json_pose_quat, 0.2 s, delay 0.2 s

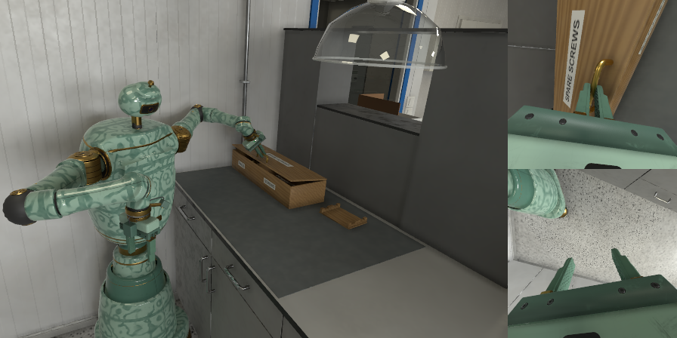R 424 -342 1040, -1 0 -100, 100 -1 -1, 68. L 317 619 1077, 30 50 -81, -43 -69 -59, 10. Base. Camera 1119 -976 1644, -44 83 -34, 87 49 5
{"right": {"position": [0.424, -0.342, 1.040], "rotation": [0.003, -0.710, -0.704, 0.001], "gripper": 0.068}, "left": {"position": [0.317, 0.619, 1.077], "rotation": [0.297, -0.915, 0.262, -0.082], "gripper": 0.010}, "base": [0.000, 0.000, 0.000]}

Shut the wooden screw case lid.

{"right": {"position": [0.425, -0.342, 1.040]}, "left": {"position": [0.317, 0.617, 1.071], "rotation": [0.295, -0.916, 0.258, -0.084], "gripper": 0.007}}
